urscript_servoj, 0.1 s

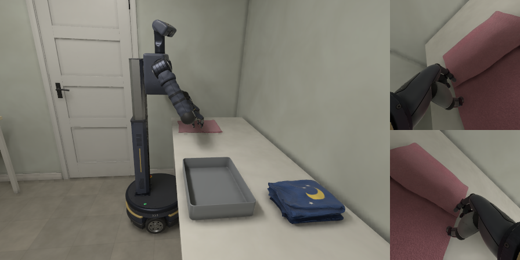R joints 30 20 -85 116 -2 -95 85, 340 4 44, -5 0 -100, 100 0 -5, 27, tips 15 18 124, 15 76 126, 6 43 74, -10 40 66, -22 39 60. L joints -13 53 -33 130 5 -64 58, 341 242 44, -6 0 -100, -100 0 6, 28, tips 15 -17 125, 15 -76 125, 7 -44 75, -10 -41 66, -21 -39 60. Torso joints 794. Base. Camera 118 -1544 592, 12 93 -35, 99 -11 4
servoj([0.5204, 0.3569, -1.4775, 2.0268, -0.0395, -1.6615, 1.4799]) # right
rq_move(183) # right
set_thumb([0.015, 0.018, 0.124]) # right
set_index([0.015, 0.076, 0.126]) # right
set_middle([0.006, 0.043, 0.074]) # right
set_ring([-0.010, 0.040, 0.066]) # right
set_little([-0.022, 0.039, 0.060]) # right
servoj([-0.2190, 0.9336, -0.5733, 2.2655, 0.0795, -1.1226, 1.0100]) # left
rq_move(180) # left
set_thumb([0.015, -0.017, 0.125]) # left
set_index([0.015, -0.076, 0.125]) # left
set_middle([0.007, -0.044, 0.075]) # left
set_ring([-0.010, -0.041, 0.066]) # left
set_little([-0.021, -0.039, 0.060]) # left
set_torso([0.794])
set_base([0.000, 0.000, 0.0000])

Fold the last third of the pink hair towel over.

servoj([0.5166, 0.3528, -1.5034, 2.0496, -0.1041, -1.6876, 1.4936]) # right
rq_move(204) # right
set_thumb([0.016, 0.026, 0.123]) # right
set_index([0.016, 0.067, 0.125]) # right
set_middle([0.006, 0.043, 0.073]) # right
set_little([-0.022, 0.039, 0.059]) # right
servoj([-0.2666, 0.9502, -0.5546, 2.2924, 0.0114, -1.0884, 1.0487]) # left
rq_move(193) # left
set_thumb([0.015, -0.021, 0.125]) # left
set_index([0.015, -0.074, 0.125]) # left
set_ring([-0.010, -0.041, 0.065]) # left
set_base([0.000, 0.000, 0.0001])
